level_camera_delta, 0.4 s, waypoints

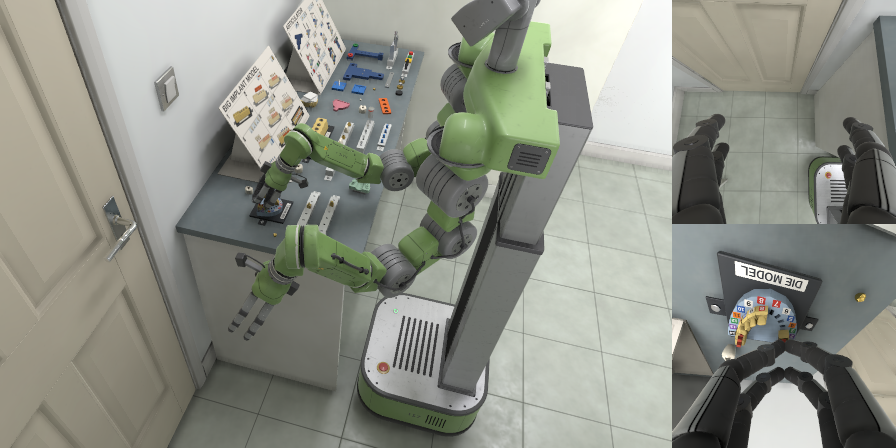R -189 1023 1097, -50 87 0, 1 0 -100, 0, tips 18 -5 147, 18 8 147, -18 7 148, -18 -7 148. L -149 905 638, -44 89 12, 26 0 97, 126, tips 18 74 147, 18 -74 147, -18 -74 147, -18 74 147. Base. Camera 1085, 2 71 70, 100 -3 0

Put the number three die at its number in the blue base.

R500510500500500500500t500506497i500492496m500489495r500512495 L500500500 B500500500
